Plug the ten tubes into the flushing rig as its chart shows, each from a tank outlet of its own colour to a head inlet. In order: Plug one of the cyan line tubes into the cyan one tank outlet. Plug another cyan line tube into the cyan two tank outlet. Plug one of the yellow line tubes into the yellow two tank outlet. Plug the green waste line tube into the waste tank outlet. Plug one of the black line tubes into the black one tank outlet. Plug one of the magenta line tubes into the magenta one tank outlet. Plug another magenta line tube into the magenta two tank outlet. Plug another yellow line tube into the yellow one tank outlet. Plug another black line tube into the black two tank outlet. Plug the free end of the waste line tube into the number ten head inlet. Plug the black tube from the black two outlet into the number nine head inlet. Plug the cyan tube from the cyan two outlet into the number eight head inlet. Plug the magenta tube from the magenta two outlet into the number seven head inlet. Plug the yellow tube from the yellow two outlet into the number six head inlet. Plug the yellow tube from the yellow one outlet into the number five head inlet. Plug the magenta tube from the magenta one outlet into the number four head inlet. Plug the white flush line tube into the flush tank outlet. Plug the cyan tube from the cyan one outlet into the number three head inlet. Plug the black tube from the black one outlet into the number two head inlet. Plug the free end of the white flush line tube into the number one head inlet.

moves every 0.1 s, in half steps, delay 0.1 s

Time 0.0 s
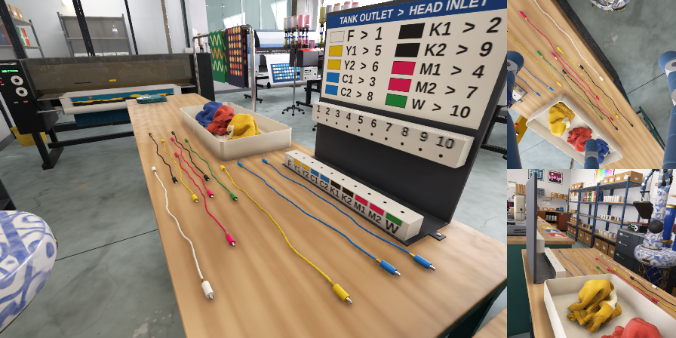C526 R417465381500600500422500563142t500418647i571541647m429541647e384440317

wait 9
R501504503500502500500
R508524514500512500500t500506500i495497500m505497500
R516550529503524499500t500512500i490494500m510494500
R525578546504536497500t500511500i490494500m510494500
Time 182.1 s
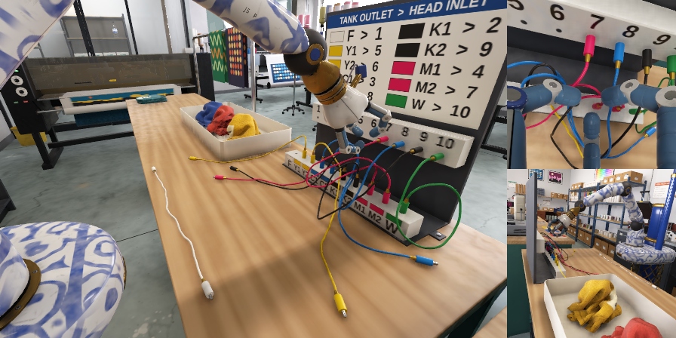C526 R561546381562575524519516403024t500480633i517510632m483510633e454464338

R426508420501546561500
R435508410502548559500
R467510396500552552500
R497512379499556548500
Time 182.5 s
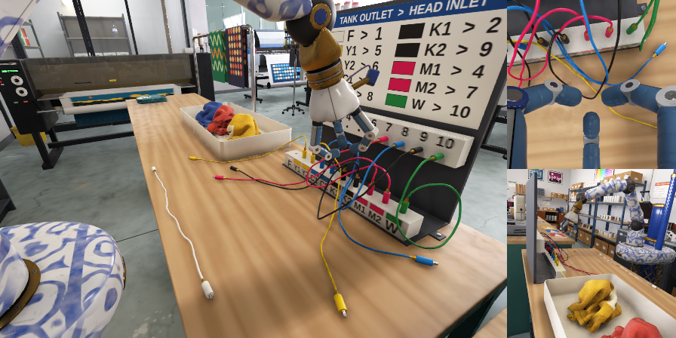C526 R545547363533594511480518404023t500480633i517510632m483510633e450460335

R514516371500558540500
R515516367500560534500
R512514369501560526500
R513514367500560518500
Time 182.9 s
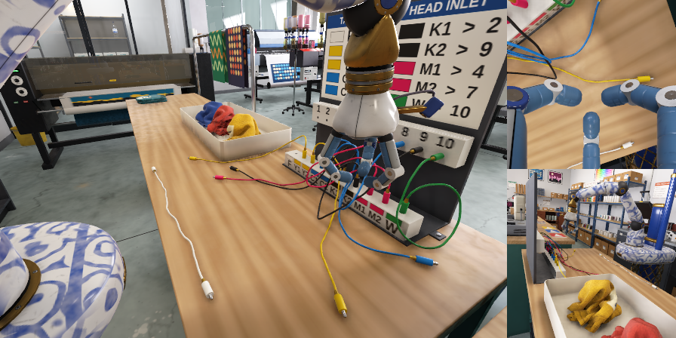C526 R545550337507600503439507421023t500480633i517510632m483510633e462465330

R512516371499560512500
R512514371497560508500
R512514375496558502500
R511514380494554497500
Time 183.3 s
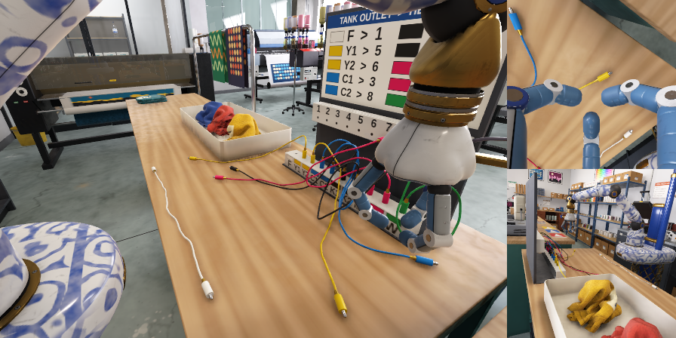C526 R547554308498600502410499456023t500480633i517510632m483510633e471470322

R508510404494544497500
R507506436496530498500
R501504470498514498500
R499502490
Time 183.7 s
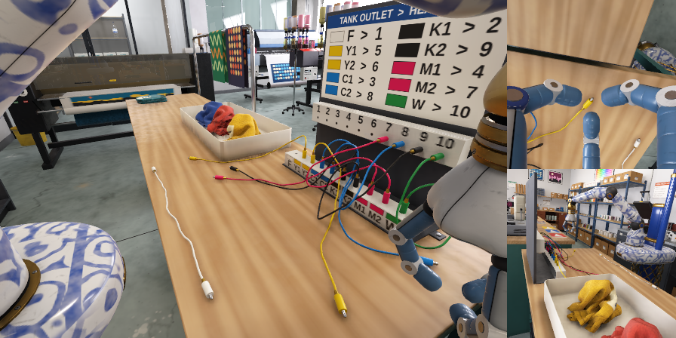C526 R549556288500600500401500487023t500480633i517510632m483510633e475472316

hold
hold
R500498500500500500500 B500503500
B500512500
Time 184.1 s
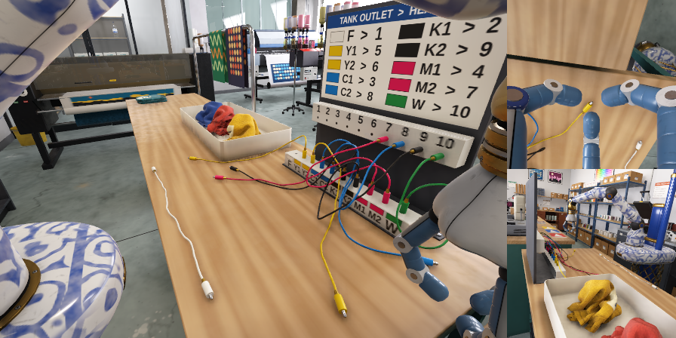C526 R549556287500600500401500489023t500480633i517510632m483510633e475472316

B501524500
B501535500
R500500504 B501544500
B501549500
